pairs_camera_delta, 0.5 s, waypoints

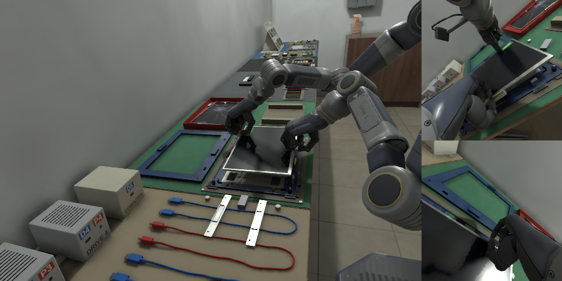R 101 -17 963, 10 90 43, -94 -6 34, 0, tips 17 38 106, 18 60 109, 7 45 63, -10 42 56, -22 42 51. L 252 34 818, 0 89 46, 94 15 -30, 0, tips 17 -38 107, 19 -59 108, 7 -45 63, -10 -42 56, -22 -42 51. Base. Camera 444, -10 -90 -42

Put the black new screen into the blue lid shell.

R: position x=+1 y=-1 z=+2 rotation rx=-0.2 ry=+0.0 rz=+0.1 thumb thumb_x=+5 thumb_y=+29 thumb_z=-26 index index_x=+8 index_y=-33 index_z=-30 middle middle_x=+0 middle_y=+0 middle_z=+0 ring ring_x=+0 ring_y=-1 ring_z=+1 little little_x=+0 little_y=+0 little_z=+0 | L: position x=+1 y=-1 z=+2 rotation rx=-0.3 ry=-0.1 rz=+0.2 thumb thumb_x=+5 thumb_y=-29 thumb_z=-27 index index_x=+8 index_y=+31 index_z=-29 middle middle_x=+0 middle_y=+0 middle_z=+0 ring ring_x=+0 ring_y=-1 ring_z=+0 little little_x=+0 little_y=+0 little_z=+0 | base forward=+0 left=+16 turn_left=+0.0
